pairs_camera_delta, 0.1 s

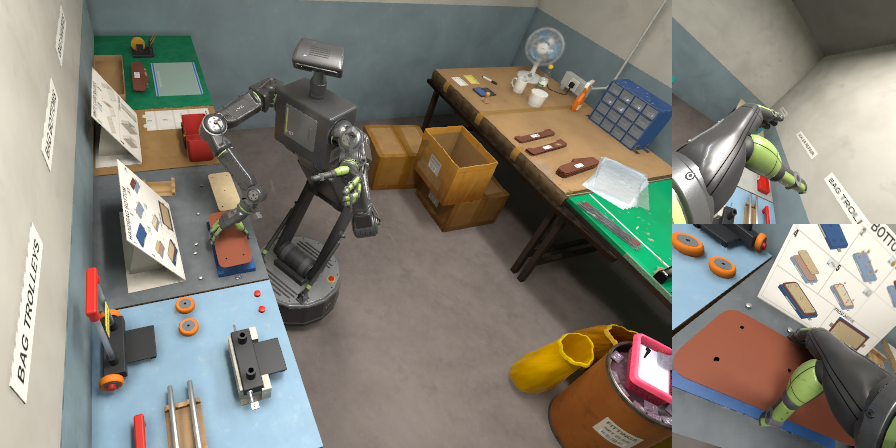R -411 62 1685, -13 78 61, -93 12 -35, 96, tips 16 -22 118, 21 114 120, 4 112 123, -12 114 117, -28 105 102. L -15 -102 1162, -71 35 -61, -70 -41 58, 96, tips 15 12 123, 21 -106 124, 4 -106 125, -13 -107 122, -28 -104 102. Base. Camera 1332, 15 -70 -70

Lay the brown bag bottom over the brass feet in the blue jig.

R: position x=-1 y=+5 z=+4 rotation rx=-1.8 ry=+0.1 rz=-0.4 thumb thumb_x=-2 thumb_y=+36 thumb_z=+7 index index_x=-1 index_y=-29 index_z=+7 middle middle_x=+1 middle_y=-18 middle_z=+2 ring ring_x=+1 ring_y=-11 ring_z=+4 little little_x=-1 little_y=+1 little_z=+0 | L: position x=+0 y=+0 z=+0 rotation rx=-0.1 ry=+0.0 rz=+0.0 | base forward=+0 left=+0 turn_left=+0.0
